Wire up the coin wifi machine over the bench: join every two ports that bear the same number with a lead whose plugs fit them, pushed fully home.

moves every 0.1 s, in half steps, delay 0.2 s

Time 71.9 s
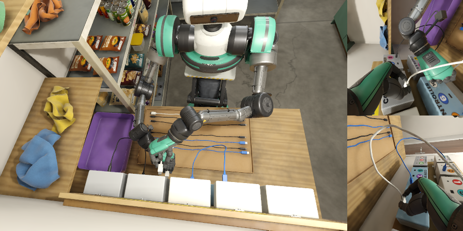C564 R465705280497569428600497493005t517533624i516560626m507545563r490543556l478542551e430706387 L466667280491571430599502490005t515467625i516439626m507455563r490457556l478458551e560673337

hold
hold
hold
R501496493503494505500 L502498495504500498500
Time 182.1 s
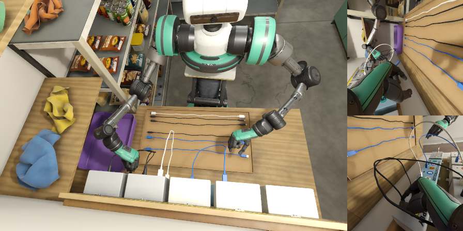C564 R423704282483572432597522499001t515535624i516558626m506544565r490542558l478541553e427699383 L543718304476570433594500466016t515475625i515431625m507456574r490460566l479461559e631700385

R500498496503506501500t501508498m500500501l501500500
R501498493
R500498491
R499500489
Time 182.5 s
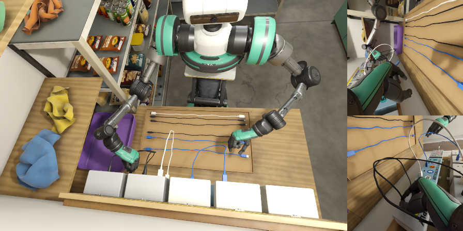C564 R423704282481572434597523496000t515536624i516558626m506544565r490542558l478541553e427699383 L543718304476570433594500466016t515475625i515431625m507456574r490460566l479461559e631700385

R497500490i501491497m500500499
R498500492t500510497i502490497r500500499l500500499
Rt500511496i502489496m500501498r500501499
Rt499513496i502488496r500501498l500501499
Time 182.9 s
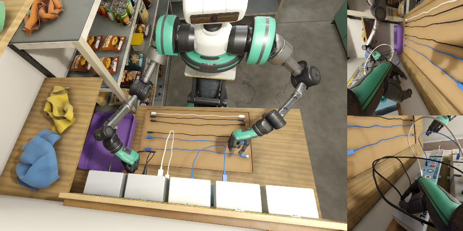C564 R423704280481573434597523496000t517536625i516558626m506544565r490542558l479541553e428698382 L543718304476570433594500466016t515475625i515431625m507456574r490460566l479461559e631700385

Rt499514495i502486495m500501498l500501499
Rt500517494i503483493
R499500494t500518494i503482493
hold
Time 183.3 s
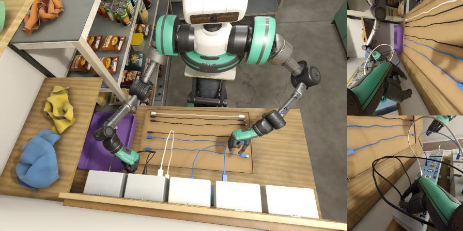C564 R423704280481573434597523496000t517536624i516557626m506545563r490543556l478542551e428697381 L543718304476570433594500466016t515475625i515431625m507456574r490460566l479461559e631700385

R499500494
hold
R499502494
R499504494
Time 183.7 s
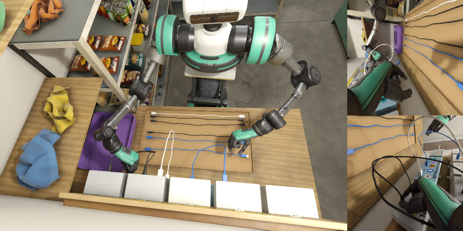C564 R423704280481573434597523496000t517536624i517557626m506545563r490543556l478542551e428697381 L543718304476570433594500466016t515475625i515431625m507456574r490460566l479461559e631700385

R501504493
R502502495
R502500495
R499500494
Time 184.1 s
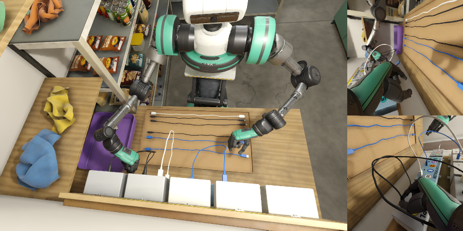C564 R423704280481573434597523496000t517536624i517557626m506545563r490543556l478542551e428697381 L543718304476570433594500466016t515475625i515431625m507456574r490460566l479461559e631700385

hold
hold
hold
R497500495t499523491i503477490
Rt500524490i504476489
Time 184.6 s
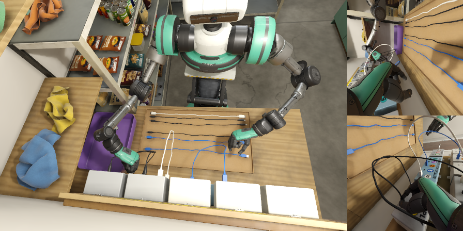C564 R423704280481573434597523496000t517536624i517557626m506545563r490543556l478542551e428697381 L543718304476570433594500466016t515475625i515431625m507456574r490460566l479461559e631700385

R498500492
R497500490
R497500490
hold
